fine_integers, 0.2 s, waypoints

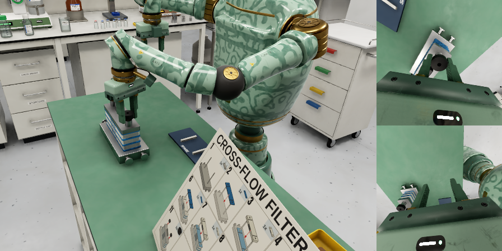R 366 -189 217, 0 0 -100, -100 -4 0, 53. L 572 82 139, 0 1 -100, 94 35 1, 34. Base. Camera 819 850 591, -44 -74 -52, -87 49 3
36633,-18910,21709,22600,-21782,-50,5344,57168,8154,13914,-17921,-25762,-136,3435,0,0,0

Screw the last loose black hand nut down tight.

36679,-18972,21671,22600,-21783,-62,5344,57279,8066,14159,-18327,-25473,-131,4452,11,9,-2
